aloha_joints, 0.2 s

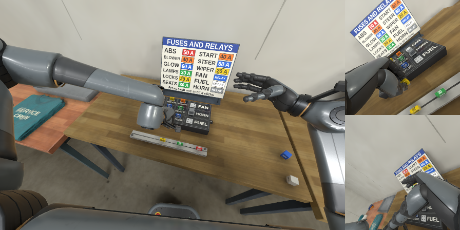R joints -6 39 19 120 -77 55 -139, 469 -195 339, 8 99 -10, 100 -8 -5, 96, tips 17 -13 122, 29 106 123, 6 107 125, -18 107 121. L joints 99 61 -103 124 -131 54 -89, 474 48 104, 6 -3 -100, -97 22 -6, 2, tips 16 -37 123, 24 -56 124, 6 -55 125, -13 -41 58. Torso joints 692. Base. Camera 127 6 584, 65 5 -76, 8 -100 0
[1.726, 1.060, -1.798, 2.156, -2.291, 0.940, -1.553, 0.02, 0.016, -0.037, 0.123, 0.024, -0.056, 0.124, 0.006, -0.055, 0.125, -0.013, -0.041, 0.058, -0.105, 0.689, 0.334, 2.093, -1.339, 0.957, -2.426, 1.00, 0.017, -0.013, 0.122, 0.029, 0.106, 0.123, 0.006, 0.107, 0.125, -0.018, 0.107, 0.121, 0.692, 0.000, 0.000, 0.000]

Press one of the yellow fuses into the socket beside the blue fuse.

[1.709, 1.087, -1.817, 2.025, -2.261, 0.802, -1.678, 0.00, 0.022, -0.074, 0.103, 0.022, -0.037, 0.115, 0.006, -0.035, 0.113, -0.013, -0.042, 0.058, -0.106, 0.689, 0.335, 2.093, -1.339, 0.957, -2.427, 1.00, 0.017, -0.013, 0.122, 0.029, 0.106, 0.124, 0.006, 0.107, 0.125, -0.018, 0.107, 0.121, 0.692, 0.000, 0.000, 0.000]
